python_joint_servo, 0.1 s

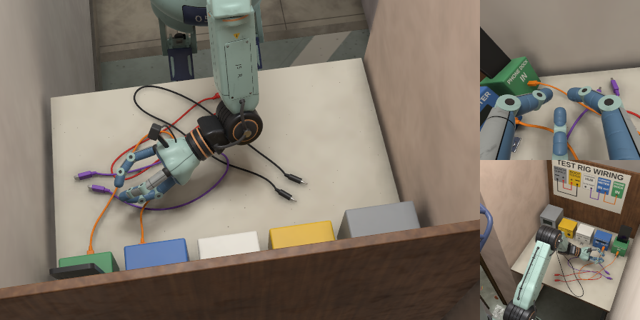R joints 0 43 105 -101 67 -65, 539 -230 76, 31 -90 -30, -69 0 -72, 24, tips 0 -20 147, 18 10 147, -17 10 147. Torso joints 266. Base. Camera 1126 -98 1328, -44 6 -90, 16 99 -1
arm.servo_j([0.006, 0.756, 1.830, -1.755, 1.162, -1.141])
arm.gripper.move(0.024)
arm.move_thumb(0.000, -0.020, 0.147)
arm.move_index(0.018, 0.010, 0.147)
arm.move_middle(-0.017, 0.010, 0.147)
torso.move(0.266)
base.move(0.000, 0.000, 0.000)

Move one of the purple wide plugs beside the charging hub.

arm.servo_j([0.023, 0.743, 1.772, -1.605, 1.117, -1.067])
arm.move_thumb(0.000, -0.021, 0.146)
